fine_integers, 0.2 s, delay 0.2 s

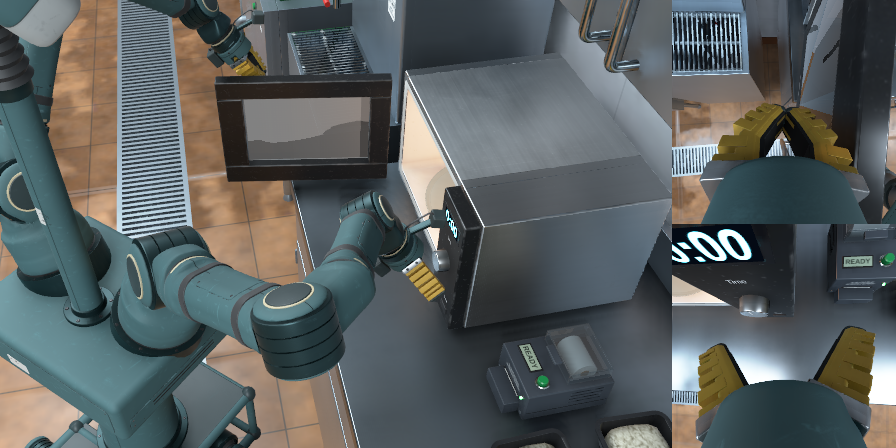R 366 -470 194, 45 -33 -83, -59 -81 0, 87. L 628 90 254, 32 -47 -82, -83 -56 0, 0. Camera -457 -831 1166, 60 39 -70, 55 -84 0
36566,-47027,19387,26970,-8830,8288,8715,62832,8963,25405,24337,-12920,7717,0

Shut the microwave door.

36553,-47033,19385,26960,-8843,8285,8720,59523,6827,25507,24336,-12926,7720,0
